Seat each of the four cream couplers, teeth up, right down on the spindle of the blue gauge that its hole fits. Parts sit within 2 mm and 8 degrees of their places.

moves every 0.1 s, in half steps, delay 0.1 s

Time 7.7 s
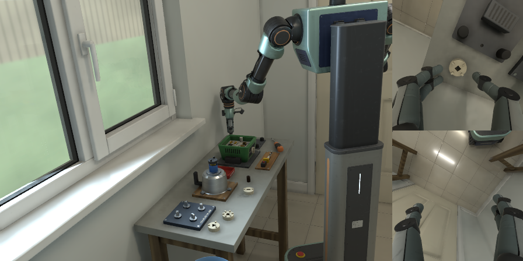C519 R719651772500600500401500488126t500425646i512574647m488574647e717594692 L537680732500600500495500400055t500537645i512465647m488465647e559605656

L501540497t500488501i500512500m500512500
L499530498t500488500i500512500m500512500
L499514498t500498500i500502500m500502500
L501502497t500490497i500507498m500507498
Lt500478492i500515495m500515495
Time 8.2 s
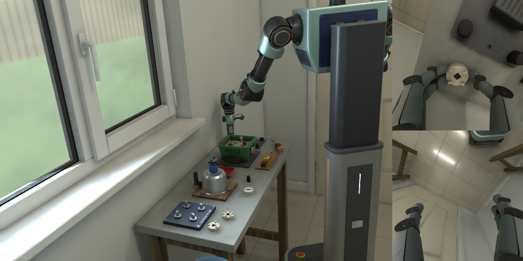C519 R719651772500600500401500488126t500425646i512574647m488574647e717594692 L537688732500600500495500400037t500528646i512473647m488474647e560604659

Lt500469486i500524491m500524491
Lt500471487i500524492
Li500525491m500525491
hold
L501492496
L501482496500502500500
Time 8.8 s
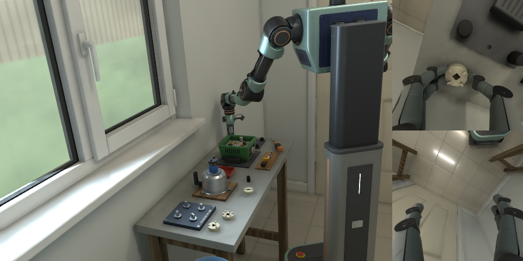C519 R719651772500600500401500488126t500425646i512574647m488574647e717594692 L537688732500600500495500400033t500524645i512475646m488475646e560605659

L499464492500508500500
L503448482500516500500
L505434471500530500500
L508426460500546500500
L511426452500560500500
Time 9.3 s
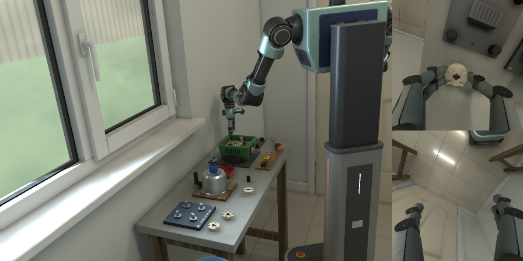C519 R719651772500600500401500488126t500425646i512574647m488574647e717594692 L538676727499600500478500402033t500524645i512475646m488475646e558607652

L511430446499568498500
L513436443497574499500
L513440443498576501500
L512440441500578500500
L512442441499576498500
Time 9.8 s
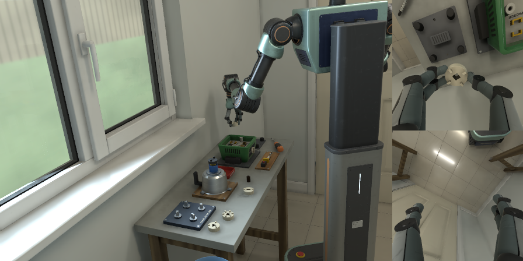C519 R719651772500600500401500488126t500425646i512574647m488574647e717594692 L542658713499600501423500436033t500524645i512475646m488475646e552609636

L512444441497572499500
L511446444498566501500
L511452450500554500500
L508462461499538498500
L506474473497524499500
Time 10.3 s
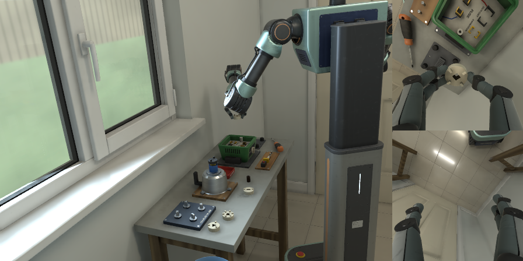C519 R719651772500600500401500488126t500425646i512574647m488574647e717594692 L545644699500600501400500490033t500524645i512475646m488475646e541604622

L503484484498512501500
L502492493500504500500
hold
hold
hold
B499500502
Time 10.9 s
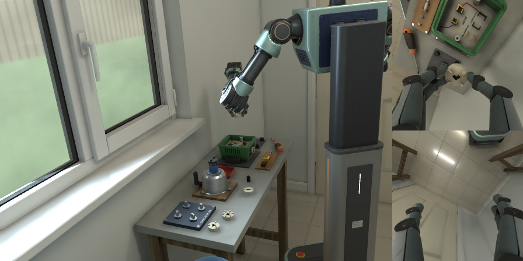C519 R719651772500600500401500488126t500425646i512574647m488574647e717594692 L545642696500600500400500499033t500524645i512475646m488475646e536601619

B498502510
B496503521
B494505533
B491507542
B489509552
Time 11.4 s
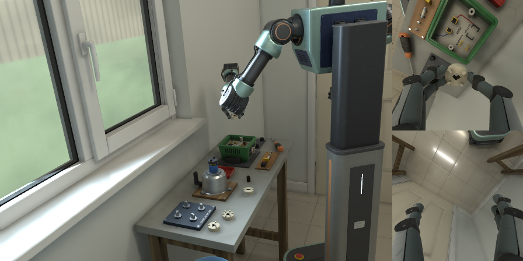C519 R706651775500600500402500481126t500425646i512574647m488574647e711594694 L539642687500600500400500491033t500524645i512475646m488475646e535601611

B487509559
B486510566
B485511574
B484511578
B483512580
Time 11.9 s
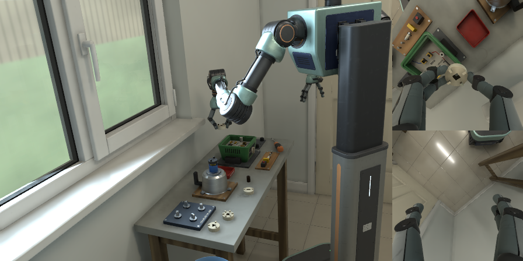C519 R661651776500600500409500458126t500425646i512574647m488574647e687594699 L520642651500600500405500468033t500524645i512475646m488475646e534601578

B483512579
B484512578
B484511577
B485511572
B486510568
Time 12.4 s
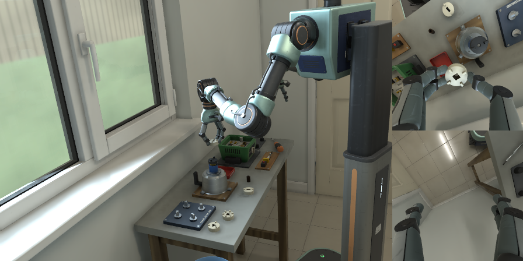C519 R609651763500600500425500433126t500425646i512574647m488574647e655594697 L509642602500600500419500442033t500524645i512475646m488475646e545601537

B487509561
B489508553
B492507541
B494505532
B495503522
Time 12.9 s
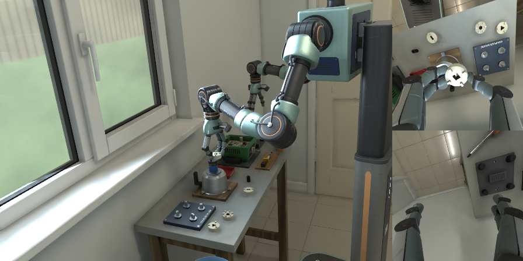C519 R576651746500600500440500420126t500425646i512574647m488574647e633594690 L511642568500600500432500427033t500524645i512475646m488475646e559601511

B498501511
hold
hold
hold
hold
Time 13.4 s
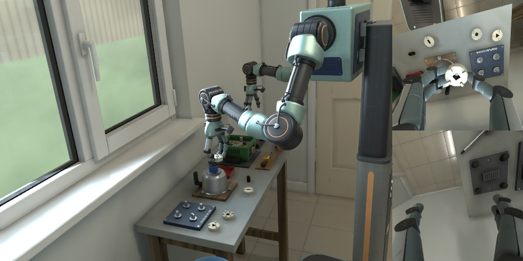C519 R572651744500600500443500418126t500425646i512574647m488574647e629594689 L512642564500600500434500425033t500524645i512475646m488475646e563601506

hold
L498502494
L491506492
L478516484
L463526477
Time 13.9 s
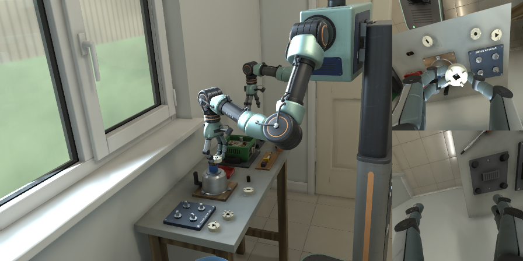C519 R572651744500600500443500418126t500425646i512574647m488574647e630594689 L510643563500600500434500425033t500524645i512475646m488475646e563601506

L449538466
L438546459501498502500
L432552455
L427554452500498500500
L425554453
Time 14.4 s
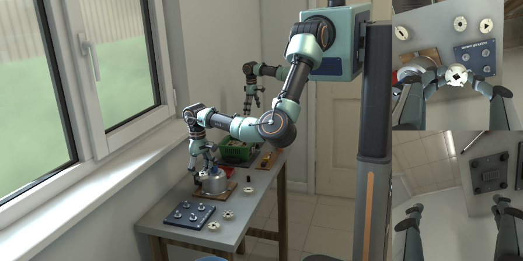C519 R572651744500600500443500418126t500425646i512574647m488574647e630594689 L492657552501600500435501424033t500524645i512475646m488475646e557598506

L426554455
L431552458
L439550461501498502500
L449544466
L462534475
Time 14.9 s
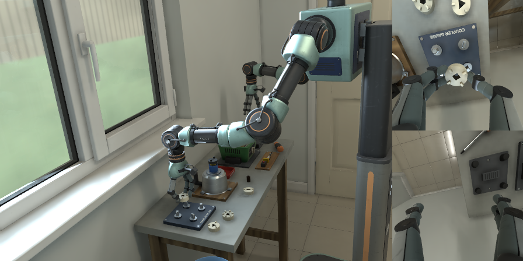C519 R572651744500600500443500418126t500425646i512574647m488574647e630594689 L474671541501600501436501423033t500524645i512475646m488475646e548598516

L479522486
L491510492
L499506498
L500504500
L502504499
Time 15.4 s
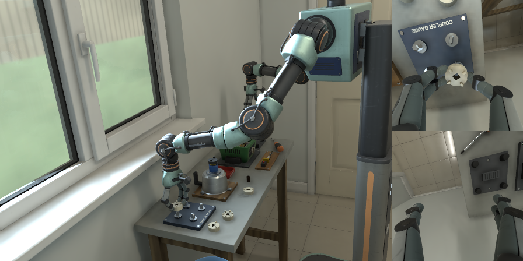C519 R572651744500600500443500418126t500425646i512574647m488574647e630594689 L470675538500600501436501423033t500524645i512475646m488475646e546597520

L502502499
L503502501
hold
hold
hold
L503500497
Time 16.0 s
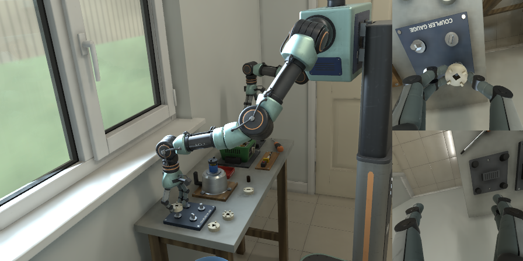C519 R572651744500600500443500418126t500425646i512574647m488574647e630594689 L470676539500600500436501423033t500524645i512475646m488475646e545597521

L503504497501498502500
L501506497
L502506499
L502506499
L502508499
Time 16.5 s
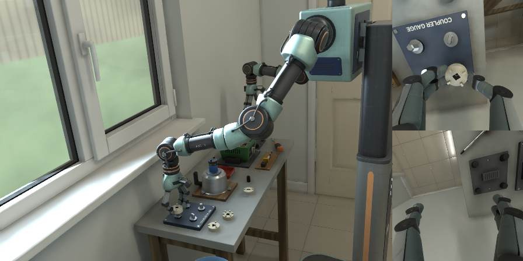C519 R572651744500600500443500418126t500425646i512574647m488574647e630594689 L470678538500600501436500423033t500524645i512475646m488475646e545598521

L502510499t500473489i500525491
L504512499
L504514501
L504518501
L504520499
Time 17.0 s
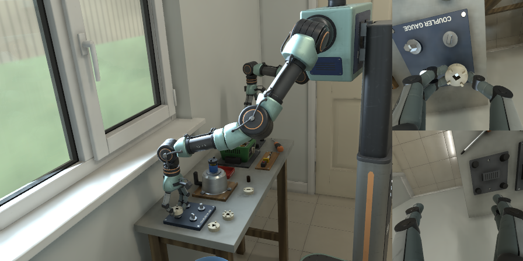C519 R572651744500600500443500418126t500425646i512574647m488574647e630594689 L470680538499600501436500423032t500524645i512475646m488475646e545598522

L504522499
L504524501
L504528501t500471487i500524492m500523492
L504530499
L504528499
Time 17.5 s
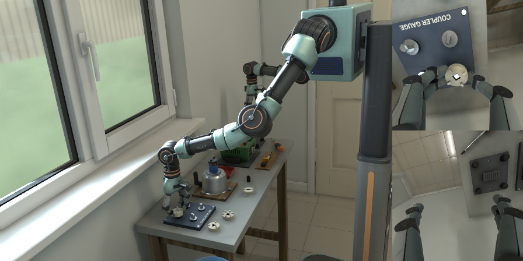C519 R572651744500600500443500418126t500425646i512574647m488574647e629594689 L470682538499600501436500423032t500524644i512475646m488475646e544598524

L504526501
L499500498
L502500499
hold
hold
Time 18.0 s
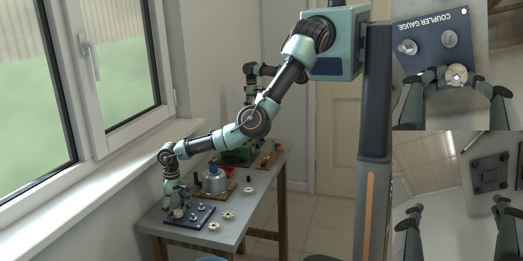C519 R572651744500600500443500418126t500425646i512574647m488574647e629594689 L470683538500600501436500423032t500524644i512475646m488475646e544598524

hold
hold
L503500501t500475490i500520494m500520494
L504498501t500489497i500509498m500509498
L504494501t500501500i500499500m500499500
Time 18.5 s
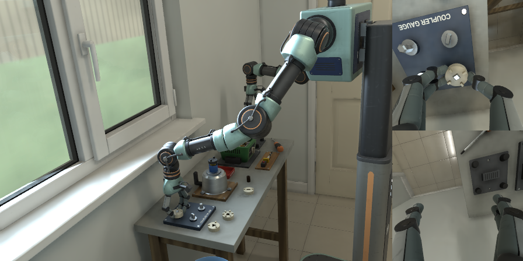C519 R572651744500600500443500418126t500425646i512574647m488574647e630594689 L470683538500600501436500423033t500525644i512475646m488475646e544598524

L504492501t500502500i500498500m500498500
L504488499t500502500i500497500m500497500
L506480498500500500500t500503500i500496500m500496500
L513470494t500508500i500493500m500492500
L525464485t500508500
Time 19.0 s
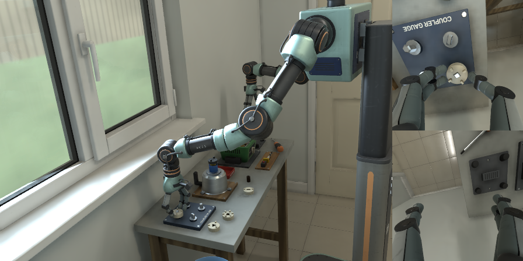C519 R572651744500600500443500418126t500425646i512574647m488574647e630594689 L471680538500600501436500423041t500529645i512471646m488471646e545598522

L542462475i500495500
L559468468
L577478458
L587490452499500498500
L587502452
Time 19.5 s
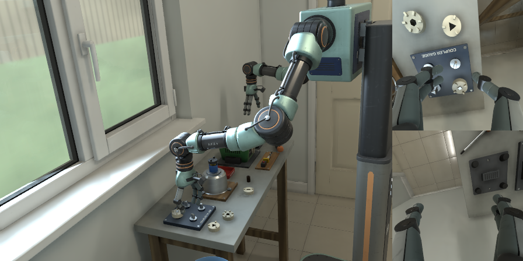C519 R572651744500600500443500418126t500425646i512574647m488574647e630594689 L485672530500600500436500423054t500536645i512465646m488465646e555595502

L580510456
L565514466
L547514476
L527510485
L515506493
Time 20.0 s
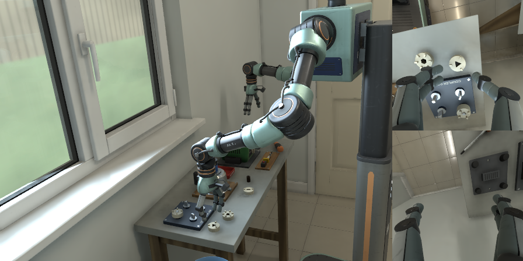C519 R572651744500600500442500418126t500425646i512574647m488574647e630594689 L502676521500600500436500423054t500536645i512465646m488465646e564583485

hold
L504500499
hold
hold
L502510499
L501524497
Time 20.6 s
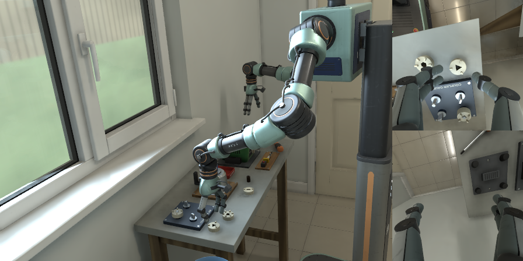C519 R572651744500600500443500418126t500425646i512574647m488574647e629594689 L503676520500600500436500423054t500536645i512465646m488465646e565583484

L501536497
L500542500t500496501i500504501m500504501
L502536499t500489501i500511501m500511501
L502526499t500488500i500512500m500512500
L502512499t500498500i500501500m500501500
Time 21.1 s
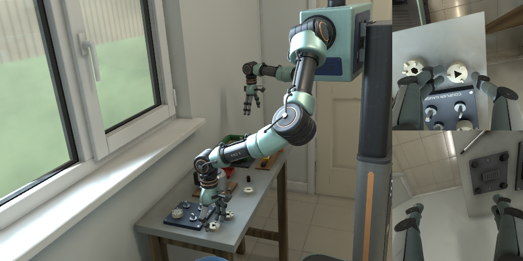C519 R572651744500600500443500418126t500425646i512574647m488574647e630594689 L503686520501600500436501423042t500530646i512471647m488471647e568592491

L503504501t500491497i500507498m500507498
Lt500480493i500515496m500515496
Lt500470487i500524492m500524492
Lt500471487i500524491m500524491
Lt500471487m500524491
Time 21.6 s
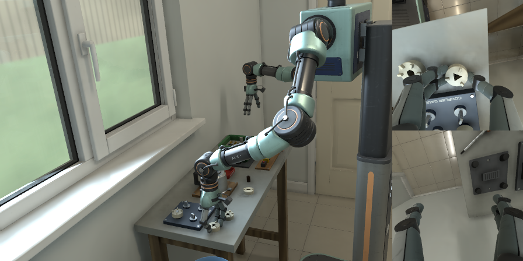C519 R572651744500600500443500418126t500425646i512574647m488574647e630594689 L503688520500600500436500423033t500525645i512475646m488475646e568593492

hold
L502492499499500503500i500524492
L503482501
L499468504500496500500
L495454510500490500500
L485444524500480500500
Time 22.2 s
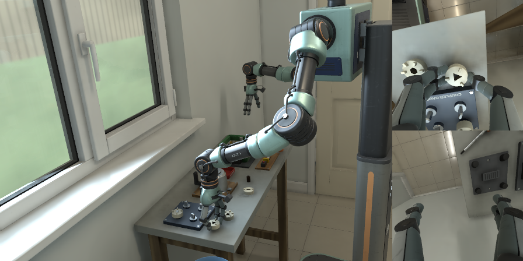C519 R572651744500600500443500418126t500425646i512574647m488574647e630594689 L502683521500600500438500421032t500525644i512475646m488475646e567589489

L477442537500468500500
L465450554500454500500
L458464564500446500500
L451482573500438500500
L446494579501436502500
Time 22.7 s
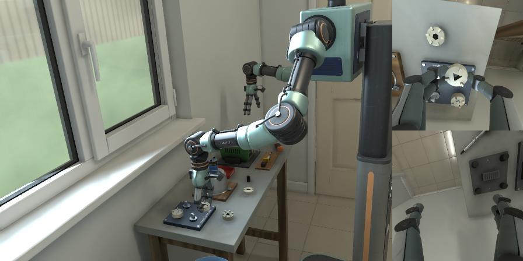C519 R572651744500600500443500418126t500425646i512574647m488574647e629594689 L495672532500600499467499406032t500525644i512475646m488475646e562592494

L448504578501440502500
L454510570500448500500
L464510556500462500500
L476508542501474502500
L487508523501484502500
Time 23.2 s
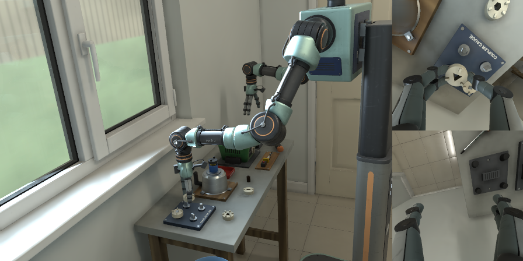C519 R572651744500600500443500418126t500425646i512574647m488574647e630594689 L481673551500600499517499401032t500524644i512475646m488475646e553602519

L493506511
L499504503
L500504500
L502504499
L502502499
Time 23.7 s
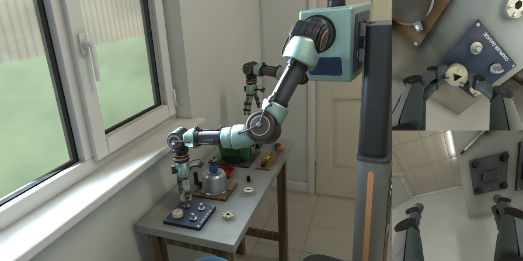C519 R572651744500600500443500418126t500425646i512574647m488574647e630594689 L479675554500600500524500403032t500524644i512475646m488475646e552603524

L502502499
L502502499500498500500
hold
hold
hold
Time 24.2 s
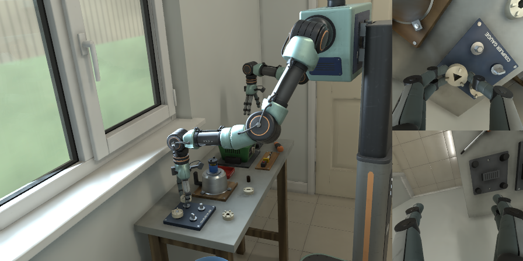C519 R572651744500600500443500418126t500425646i512574647m488574647e630594689 L479677554500600500525500403032t500524644i512475646m488475646e552603525

L502500499501500502500
L501504497
L501508497
L502508499
L502508499
L502508499
